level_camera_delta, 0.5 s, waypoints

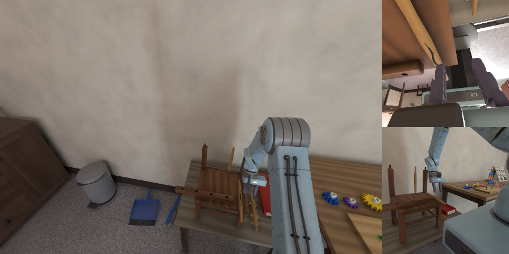R 276 687 435, -9 94 -33, 98 2 -20, 36. Camera 1488, 0 57 82, 100 0 0

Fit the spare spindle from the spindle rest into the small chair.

R608530497501498506500
